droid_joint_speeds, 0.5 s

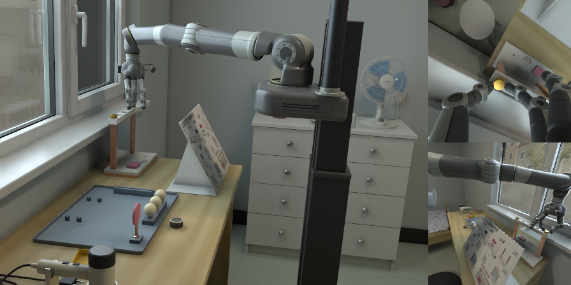R joints 20 85 -67 24 34 103 168, 726 -405 262, 0 0 -100, -46 89 0, 21, tips 0 -24 176, 30 94 177, 0 20 178, -30 95 176. Torso joints 903. Base. Camera 86 1724 653, 12 -96 -25, -99 -14 5

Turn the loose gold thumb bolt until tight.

[-0.02, -0.01, 0.00, 0.03, 0.01, -0.01, -0.97, 0.78, 0.000, -0.010, 0.000, 0.000, 0.038, -0.019, 0.000, 0.016, 0.001, 0.000, 0.038, -0.022, -0.001, 0.000, 0.000, 0.000]
